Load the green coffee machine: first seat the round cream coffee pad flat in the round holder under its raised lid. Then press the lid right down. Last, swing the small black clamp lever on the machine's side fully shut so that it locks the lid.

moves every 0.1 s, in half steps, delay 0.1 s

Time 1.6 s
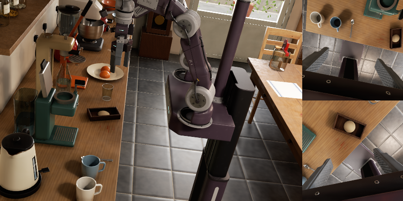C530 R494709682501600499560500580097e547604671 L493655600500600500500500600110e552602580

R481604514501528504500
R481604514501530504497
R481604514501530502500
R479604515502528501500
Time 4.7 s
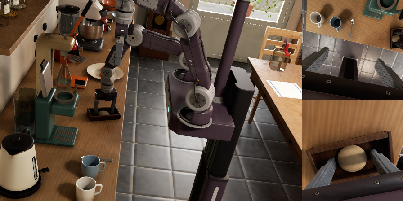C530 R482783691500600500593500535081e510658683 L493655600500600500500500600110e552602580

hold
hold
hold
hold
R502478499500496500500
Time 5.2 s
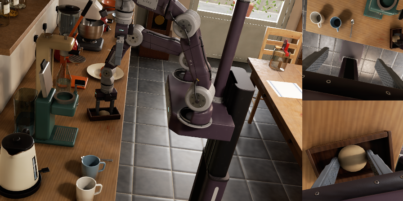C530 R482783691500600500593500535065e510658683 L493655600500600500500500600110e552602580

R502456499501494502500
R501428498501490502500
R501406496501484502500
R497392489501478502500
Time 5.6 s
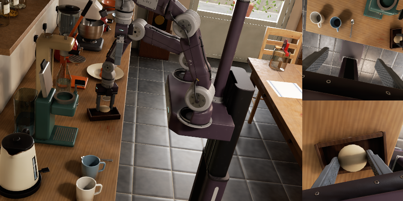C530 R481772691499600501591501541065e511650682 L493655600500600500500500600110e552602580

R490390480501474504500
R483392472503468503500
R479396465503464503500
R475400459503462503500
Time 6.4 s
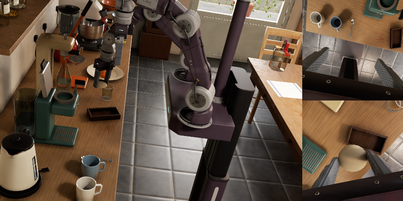C530 R473729678491600502562504579065e526620672 L493655600500600500500500600110e552602580

R472406456504460505500
R468418449502462506500
R464430444501462504500
R460446437501462504500
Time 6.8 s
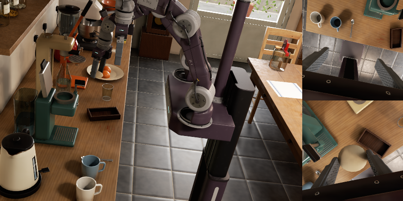C530 R467711668487599501537504593065e532614666 L493655600500600500500500600110e552602580

R456460430502462506500
R450476423502460506500
R448488417502460506500
R445496414502462506500
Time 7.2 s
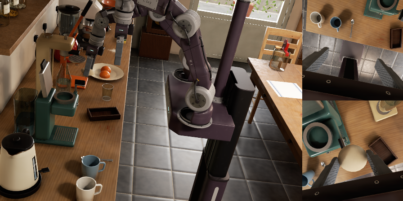C530 R457704654484599499509502600065e529616661 L493655600500600500500500600110e552602580

R445502412502464508500
R449514419502466508500
R455524428502472506500
R465530446499480504500
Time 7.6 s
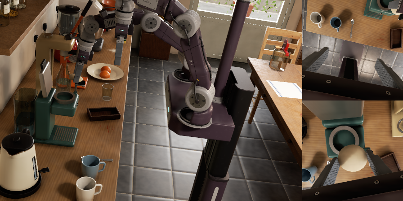C530 R446705636481598497483500599065e521627652 L493655600500600500500500600110e552602580

R477528465499488504500
R489518483499494502500
hold
hold
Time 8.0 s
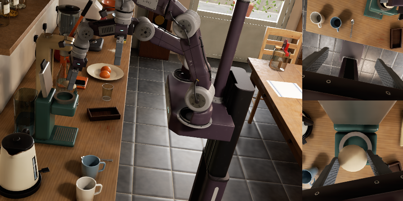C530 R441710629481598495475500597065e516636648 L493655600500600500500500600110e552602580

hold
hold
L502500499
R503498503
hold
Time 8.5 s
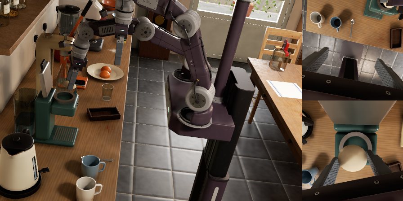C530 R441710629480598495475500597065e516637648 L493655600500600500500500600110e552602580

hold
hold
R496514501
R489528503
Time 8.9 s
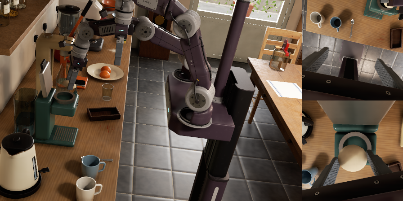C530 R441710630480598495475500597065e516636649 L493655600500600500500500600110e552602580

R483540505499502502500
R483544505
R489538503
R496530501
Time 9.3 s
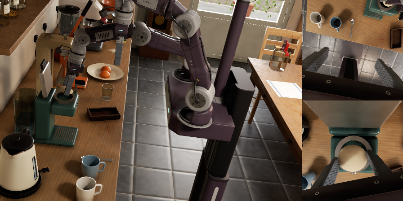C530 R437719631480598495476500597065e513643649 L493655600500600500500500600110e552602580

R500524500501502502500
R502520501501502502509
R504512501
hold
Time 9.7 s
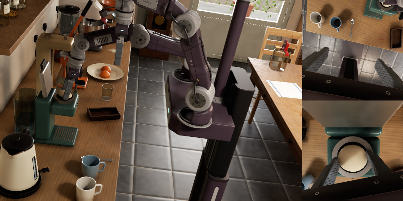C530 R437725631479598495477500597066e512646649 L493655600500600500500500600110e552602580

hold
hold
hold
R502482499499500504500
R500462500497500509485
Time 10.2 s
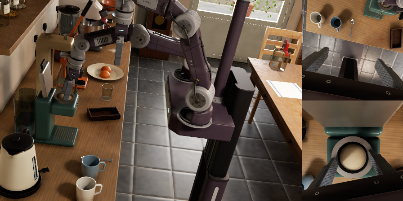C530 R437725631479598495477500597074e512646649 L493655600500600500500500600110e552602580

R494436500496500516500
R485416500496502522465
R479402498495502526500
R477398499493502527479
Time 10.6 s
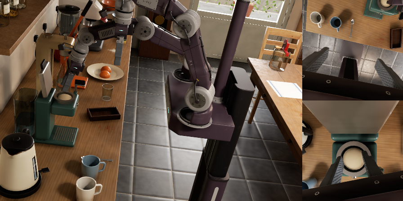C530 R434713631468595493478500597039e517634650 L493655600500600500500500600110e552602580

R475396499493502527500
R471398500493502527482
R456404501494502529500
R440416501494502529500
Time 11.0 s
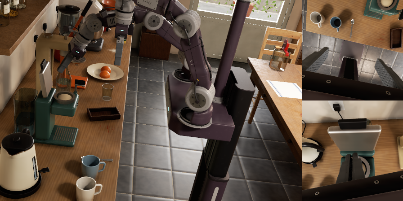C530 R429691630450586489479500598000e524623652 L493655600500600500500500600110e552602580

R419444501495502526500
R406476501496502522500
R416506498497500520500
R439526497496500516500
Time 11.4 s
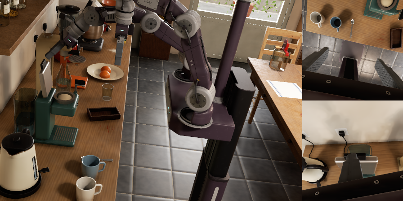C530 R412679630435575487480500598000e519630652 L493655600500600500500500600110e552602580

R463532496497500511500
R485530498498500509500
R499518498
hold
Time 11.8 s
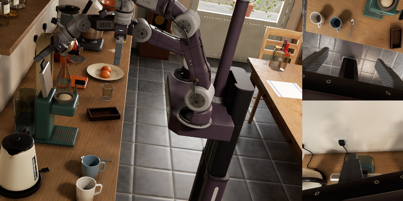C530 R403686630430570486480500598000e514639652 L493655600500600500500500600110e552602580

hold
hold
hold
hold
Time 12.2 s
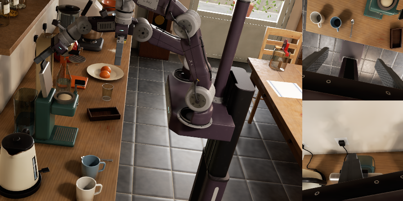C530 R403686630429569486480500598000e514639652 L493655600500600500500500600110e552602580

R519498501
R537496499499502498500
R558496499500500494500
R573500499502500487500
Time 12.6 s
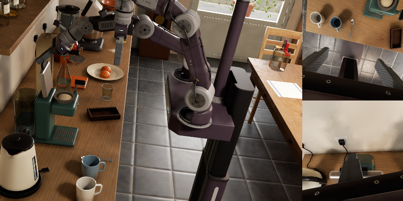C530 R406686630429569486481500598000e517633652 L493655600500600500500500600110e552602580

R582508501504500480500
R585516500506500477500
R584526500505500475500
R582534503505500474500
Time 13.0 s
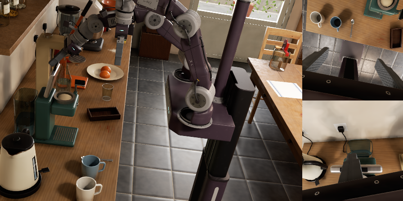C530 R422688630437577488481500598000e525622652 L493655600500600500500500600110e552602580

R580542501504500472500
R575550500506500471500
R567558501507500473500
R559564501505500474500
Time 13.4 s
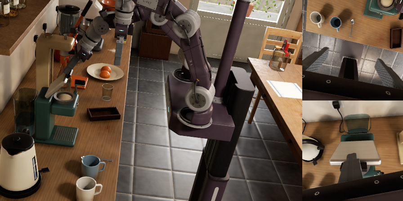C530 R438696630453588491481500598000e529618652 L493655600500600500500500600110e552602580

R546564501503500476500
R534558500504500480500
R525552499504500484500
R518544499502500487500
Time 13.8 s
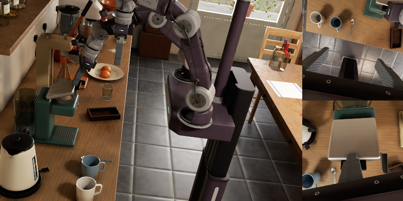C530 R447710630468595494481500598000e526621650 L493655600500600500500500600110e552602580

R515534500
R511530501501500496500
R508526500
R506522498
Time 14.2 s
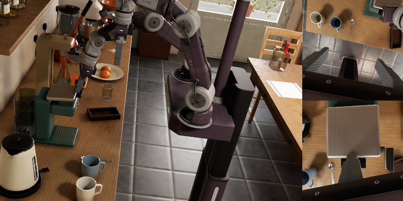C530 R450718630474597495481500598000e523625649 L493655600500600500500500600110e552602580

hold
R504508501
hold
hold
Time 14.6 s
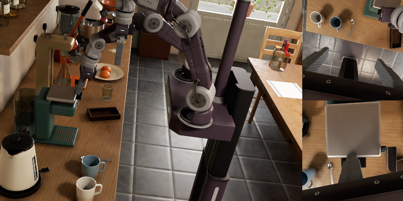C530 R450720630474596495481500598000e523626649 L493655600500600500500500600110e552602580

hold
R509494503
R520482511
R536474529500504500500
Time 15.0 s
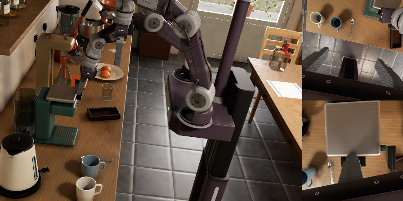C530 R451719631474597495481500598000e523625649 L493655600500600500500500600110e552602580

R553478551500508500500
R558486568500512500500
R551496579500512500500
R532500585
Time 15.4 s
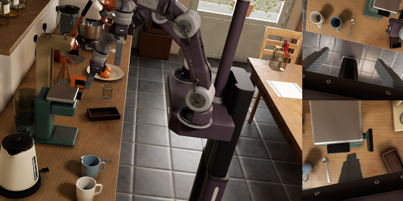C530 R461716642473596497487500599000e531616654 L493655600500600500500500600110e552602580

R508502581
R477502561
R456502536
R452500514
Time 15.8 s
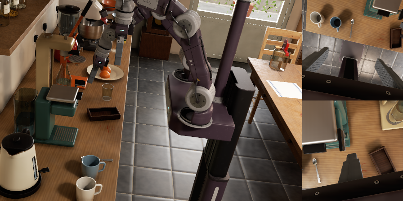C530 R460717656474596497489500599000e531614661 L493655600500600500500500600110e552602580

R463498501
R480496497
hold
hold
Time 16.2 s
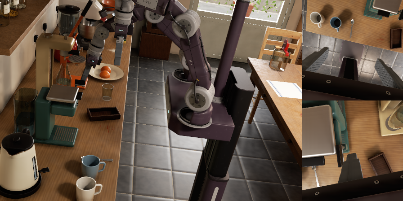C530 R453717657474597497489500599000e526619662 L493655600500600500500500600110e552602580

hold
hold
R502498487500502500500
R505498474
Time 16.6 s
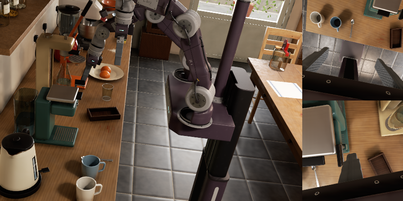C530 R453717657474597497489500599000e526619662 L493655600500600500500500600110e552602580

R507498467
R509498466
R504498463
R495496464
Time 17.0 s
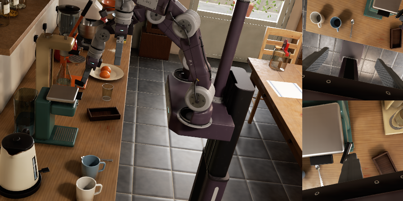C530 R454717651474597498490500599000e527619659 L493655600500600500500500600110e552602580

R486498467
R482498474
R482498482498500501500
R484498490
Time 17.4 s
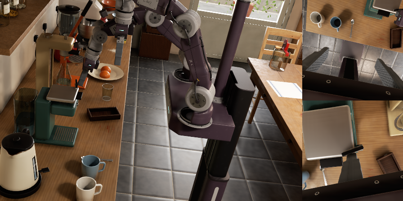C530 R451716645474597498490500599000e525621656 L493655600500600500500500600110e552602580

R492498494
hold
hold
R494500502
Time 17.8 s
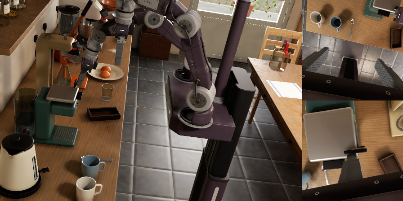C530 R450716643475597497490500599000e524623655 L494655600500600500500500600110e552602580

hold
R502494501
R519488501
R535470500500500500510
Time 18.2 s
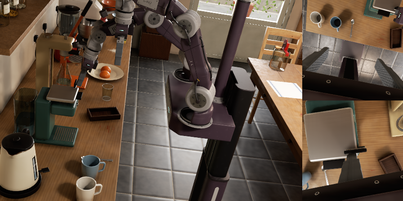C530 R450716644474597497490500599000e524623655 L493655600500600500500500600110e552602580

R546442501500500500509
R544428499500500500539
R533430499
R521438500502500499540
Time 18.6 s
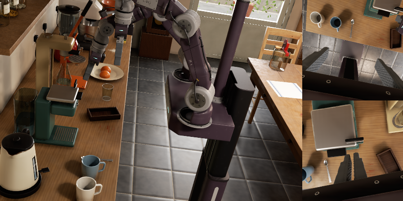C530 R458704644474596497490501600013e533614656 L493655600500600500500500600110e552602580

R513444500500500500540
R513446500499500498540
R513446500499500498529
R513454500500500500522
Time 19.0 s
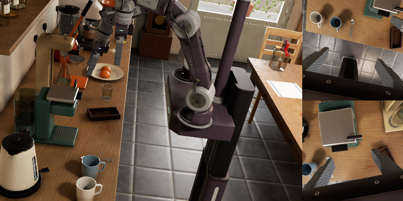C530 R461693644474596497490500600098e538609657 L493655600500600500500500600110e552602580

R512466498
R510478499
hold
hold
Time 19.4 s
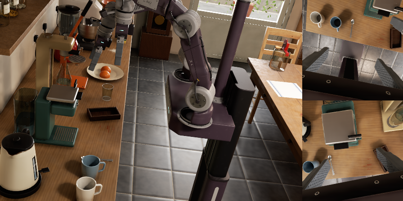C530 R463687644474596497490500600110e542607657 L493655600500600500500500600110e552602580

R500500500
hold
hold
hold
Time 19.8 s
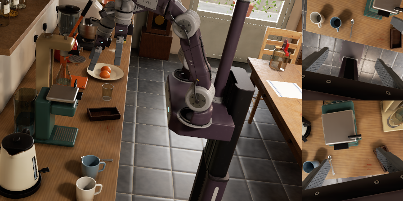C530 R462687644474597497490500600110e541607657 L493655600500600500500500600110e552602580

hold
hold
hold
hold
hold
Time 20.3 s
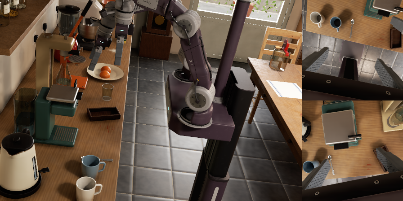C530 R462686644474596497490500600110e541607657 L493655600500600500500500600110e552602580

hold
hold
hold
hold
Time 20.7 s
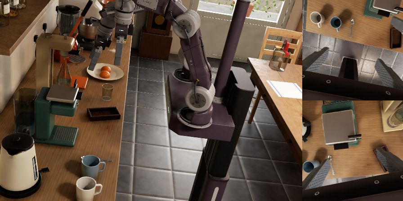C530 R462686644474596497490500600110e542607657 L493655600500600500500500600110e552602580

hold
hold
hold
hold
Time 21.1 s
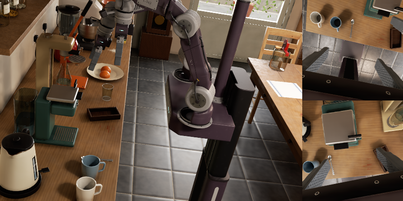C530 R462686644474596497490500600110e542607657 L493655600500600500500500600110e552602580

done
